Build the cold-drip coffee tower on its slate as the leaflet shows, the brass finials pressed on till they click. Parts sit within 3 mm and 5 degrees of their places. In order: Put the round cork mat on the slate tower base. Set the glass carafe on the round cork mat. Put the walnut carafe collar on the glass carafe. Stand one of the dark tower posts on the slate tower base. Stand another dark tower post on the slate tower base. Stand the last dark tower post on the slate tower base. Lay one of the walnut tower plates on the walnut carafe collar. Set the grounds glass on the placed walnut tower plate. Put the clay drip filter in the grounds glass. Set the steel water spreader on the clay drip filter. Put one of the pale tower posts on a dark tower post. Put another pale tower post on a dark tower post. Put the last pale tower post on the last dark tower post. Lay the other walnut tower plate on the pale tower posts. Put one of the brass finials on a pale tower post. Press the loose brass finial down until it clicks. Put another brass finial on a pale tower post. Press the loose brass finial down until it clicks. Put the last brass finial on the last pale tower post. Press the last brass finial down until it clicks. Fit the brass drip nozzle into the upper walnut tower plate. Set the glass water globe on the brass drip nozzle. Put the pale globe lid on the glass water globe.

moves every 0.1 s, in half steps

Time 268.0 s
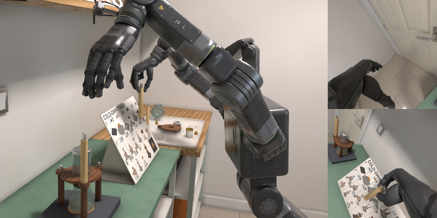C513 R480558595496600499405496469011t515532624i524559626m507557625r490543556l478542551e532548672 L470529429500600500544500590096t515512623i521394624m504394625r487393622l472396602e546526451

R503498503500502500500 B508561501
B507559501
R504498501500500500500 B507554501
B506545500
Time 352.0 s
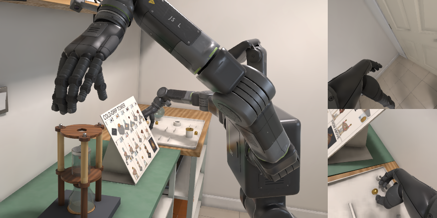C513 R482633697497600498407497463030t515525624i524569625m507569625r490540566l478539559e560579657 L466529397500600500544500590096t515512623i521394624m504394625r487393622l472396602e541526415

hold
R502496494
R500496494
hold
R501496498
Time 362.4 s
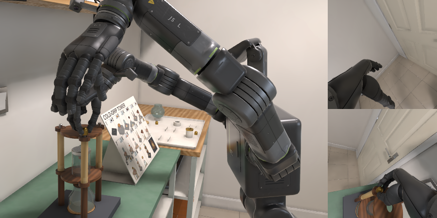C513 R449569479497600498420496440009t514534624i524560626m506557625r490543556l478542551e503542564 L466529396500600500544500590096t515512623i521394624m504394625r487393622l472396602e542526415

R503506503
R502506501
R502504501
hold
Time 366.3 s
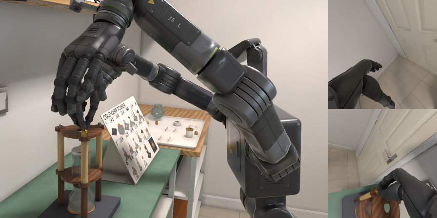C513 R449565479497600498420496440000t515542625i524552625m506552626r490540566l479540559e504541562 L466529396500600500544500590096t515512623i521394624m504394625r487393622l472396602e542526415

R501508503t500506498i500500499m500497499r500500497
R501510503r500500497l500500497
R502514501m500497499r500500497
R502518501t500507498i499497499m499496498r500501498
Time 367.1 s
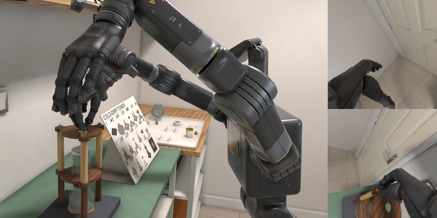C513 R449566479496600497420495440000t515545624i524554625m506551625r490541561l479540556e503542563 L466529396500600500544500590096t515512623i521394624m504394625r487393622l472396602e541526415

R499498502501500498500
hold
Rt501508497m500495498l500501499
Rt501507497m500496498
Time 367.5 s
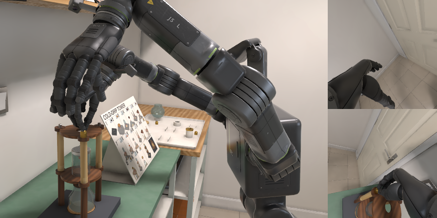C513 R448566479497600497420496440000t515545624i524553625m506551625r490541561l479540556e503542563 L466529396500600500544500590096t515512623i521394624m504394625r487393622l472396602e541526415

hold
R502494501t500506498
R502484501
R504480501t500507498
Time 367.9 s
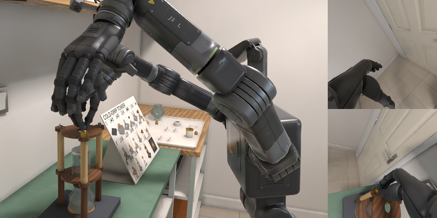C513 R449565479497600497420496440000t515544624i524553625m506551625r490541561l478541555e504542562 L466529396500600500544500590096t515512623i521394624m504394625r487393622l472396602e542526415

R503484503t501508497i499497499m500495498r500500499
Rt501510497i499496499
Rt501511496i499495498m499494497r500501498l500500499
Rm499493497
Rt501512495l500500498
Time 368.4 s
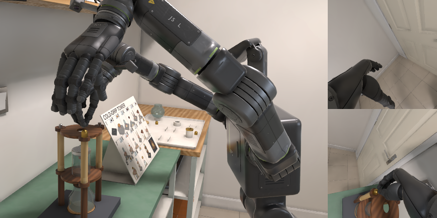C513 R449563479497600497420496440000t516545624i524553625m506551626r490542559l478541554e504541562 L466529396500600500544500590096t515512623i521394624m504394625r487393622l472396602e542526415

R503494503t501511495m500494497
R505484504502500501500t500500498i500502499m500502498r500499502l501500501e508488490
R509472514502502501500t500486500i502511501m500513501l500500503e511478500
R519466540502508501500t500480501i501515501m500518501r500497504l500499503e508472529
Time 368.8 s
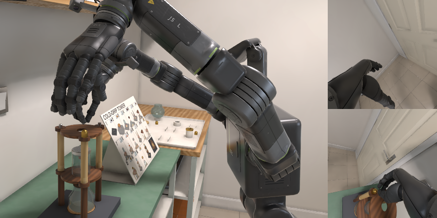C513 R450560480496600498419496441006t516538623i525559625m507558626r490541561l478540555e505539562 L466529396500600500544500590096t515512623i521394624m504394625r487393622l472396602e542526415

R530470567500516500500t499482501i500513501m499515501r500498504e504474566
R539488593498522499500m500507499l500500502e502478595
R543506605499524497500i499502500l500500502e505486607
R546518608501524498500r500501501e511492609
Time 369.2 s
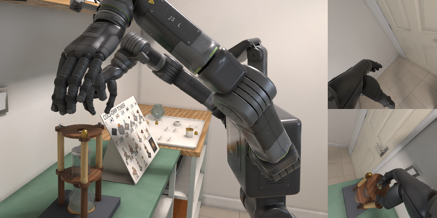C513 R457558499496600498411496454029t515525624i524569626m507569625r490539564l478540558e506534580 L466529396500600500544500590096t515512623i521394624m504394625r487393622l472396602e542525415

R547526604501524498500r500501502l501499502e516496601
R547526604501526498500
R547528604501526498500
R547528606501524498500
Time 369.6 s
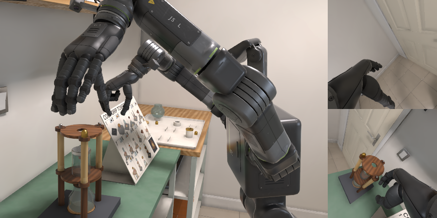C513 R466564520496600499405496471030t515524624i524569626m507569625r490540566l479539559e511534601 L466529396500600500544500590096t515512623i521394624m504394625r487393622l472396602e542526415

R547528606501524498500
R547526606501526498500e540508584
R545526604501526498500e544508579
R547526604501524498500
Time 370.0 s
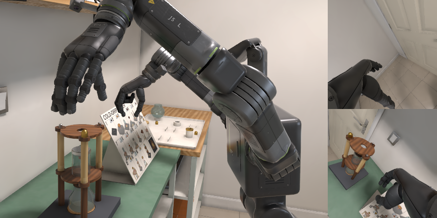C513 R476570541496600499401496488030t515524624i524569626m507569625r490540566l479539559e519536619 L466529396500600500544500590096t515512623i521394624m504394625r487393622l472396602e542526415

R547526604501524498500
R545528605501526498500
R545528605503526499500e562524572
R545528605503524499500e569526570
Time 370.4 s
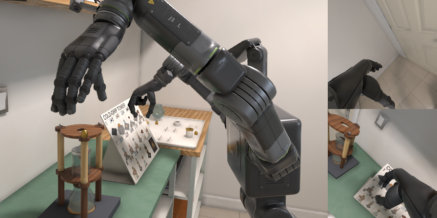C513 R485576563496600501400496506030t515524624i524569626m507569625r490540566l479539559e530542635 L466529396500600500544500590096t515512623i521394624m504394625r487393622l472396602e542526414

R545526604500524500500e573536567
R546526602500526500500
R545526604501526498500
R545526604501524498500
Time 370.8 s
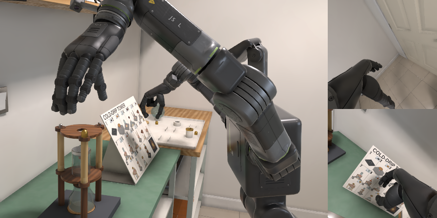C513 R494582584496600501403496524030t515524624i524569626m507569625r490540566l479539559e545551649 L466529396500600500544500590096t515512623i521394624m504394625r487393622l472396602e542526415

R545528604501524498500
R545528604503524499500
R545526604502526501500
R546526602500526500500
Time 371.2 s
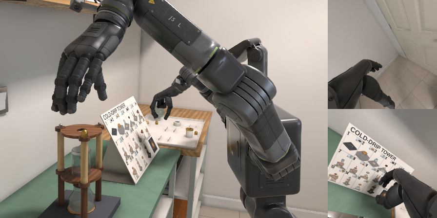C513 R503588605496600501409496540030t515524624i524569626m507569625r490540566l479539559e563567658 L466529397500600500544500590096t515512623i521394624m504394625r487393622l472396602e541526415

R544526601501524498500
R544526603501524498500
R544526601503526499500
R544528601502526501500
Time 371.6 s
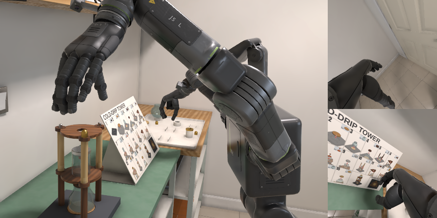C513 R512594627497600502417497556030t515524624i524569626m507569625r490540566l479539559e583584659 L466529397500600500544500590096t515512623i521394624m504394625r487393622l472396602e541526415

R544528601500524500500e600550479
R544528601500524500500e601528473
R544526601503526499500e597508471
R544526603503526499500
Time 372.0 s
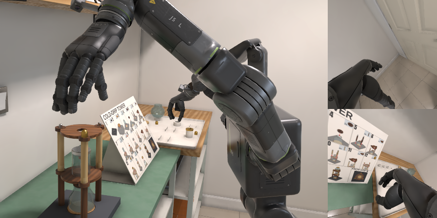C513 R522600648498600502429497570030t515524624i524569626m507569625r490540566l479539559e603591653 L466529397500600500544500590096t515512623i521394624m504394625r487393622l472396602e541526415

R544526603502526501500
R544528603502524501500
R544528603502526501500e545518472
R544526603500526500500e535518477
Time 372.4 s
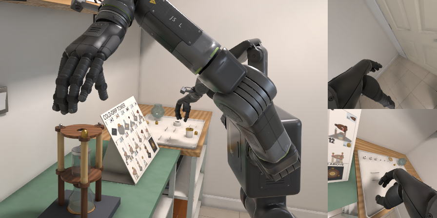C513 R531606669498600503442497582030t515524624i524569626m507569625r490540566l479539559e616594647 L466529397500600500544500590096t515512623i521394624m504394625r487393622l472396602e541526415

R542526600500524500500e524514482
R542526602502524501500e521510485
R544530603502526501500e515506489
R542528602502526501500e508500495
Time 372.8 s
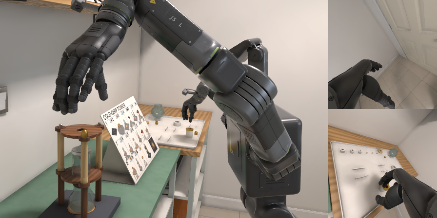C513 R540612690498600503458497591030t515524624i524569626m507569625r490540566l479539559e620596644 L466529397500600500544500590096t515512623i521394624m504394625r487393622l472396602e541526415

R542528600501526498500
R541528600501526498500e492500505
R541528600502524501500e486502508
R539534599502524501500e486502508
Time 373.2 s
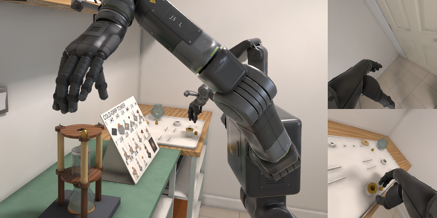C513 R550618711499600502474497597030t515524624i524569626m507569625r490540566l479539559e619596645 L466528397499600500544501590096t515512623i521394624m504394625r487393622l472396602e541526415

R537542592502522501500e484502509 L499502497
R530550578503520499500e479506511
R519552557502514501500
R509548531502508501500
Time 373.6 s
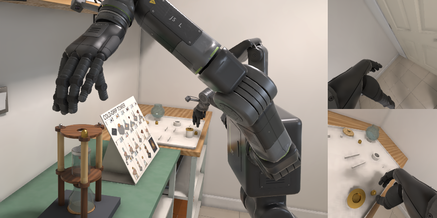C513 R556629726500600502486498599030t515524624i524569626m507569625r490540566l479539559e615597646 L466529397500600500544501590096t515512623i521394624m504394625r487393622l472396602e541526414

R500532511502504501500
R498518499
R499508497
hold
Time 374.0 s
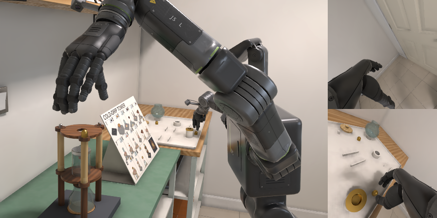C513 R556633727500600503487497599030t515524624i524569626m507569625r490540566l479539559e615598646 L466529397500600500544501590096t515512623i521394624m504394625r487393622l472396602e542526415

hold
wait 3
R495496496
R494496493
hold
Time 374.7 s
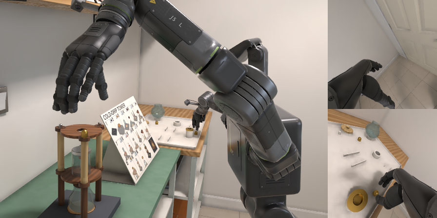C513 R556633727500600503487497599030t515524624i524569626m507569625r490540566l479539559e615598646 L466529397500600500544501590096t515512623i521394624m504394625r487393622l472396602e542526415

hold
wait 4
R502504501
R505512504
R506520502
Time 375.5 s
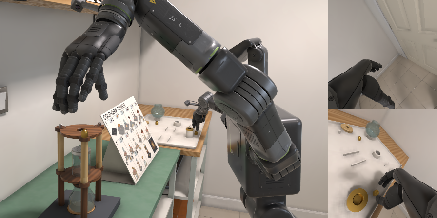C513 R556634727500600503487497599030t515524624i524569626m507569625r490540566l479539559e615598646 L466529397500600500544501590096t515512623i521394624m504394625r487393622l472396602e541526415

R502526501502500501500
R501526498
R499520497t500502500i500496500m500498500
R499510497t500504500i500494500m500496500
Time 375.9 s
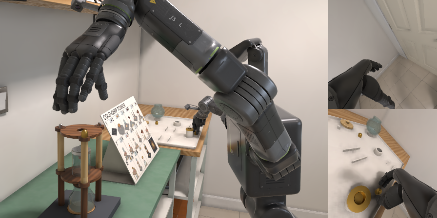C513 R556640727499600504487496599029t515525624i524568626m507569625r490540566l479539559e616599645 L466529397500600500544501590096t515512623i521394624m504394625r487393622l472396602e541526415

R498504499t500504500i500494499m500496500
Rt500504500i500494499m500495500
R499500497t500504500i500495500m500495500
Rt500504500m500495500
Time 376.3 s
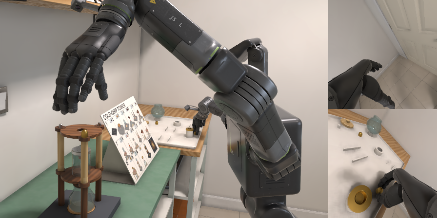C513 R556640727499600504487496599017t515529624i524560625m507563625r490540566l479539559e616599645 L466529397500600500544501590096t515512623i521394624m504394625r487393622l472396602e542526415

Rt500504500i500496500m500495500
Rt501500500i499500500m500495500
R500500500t500499500i500501500m500495500
Rm500495500
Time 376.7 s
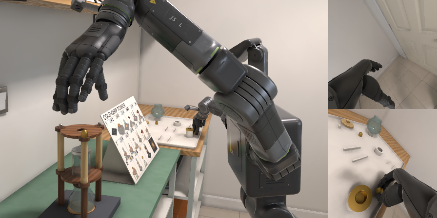C513 R556640727499600504487496599014t515530624i524560626m507557625r490540566l479539559e616599645 L466529397500600500544500590096t515512623i521394624m504394625r487393622l472396602e542526415

Rt500506499i500496499m499499499
Rt501514497i499492498m499497498r500500497l500501498
R498494499t502521494i498490497m499494496l500500497
R498482499t502520493i498490496m500492496r500500497l501500497
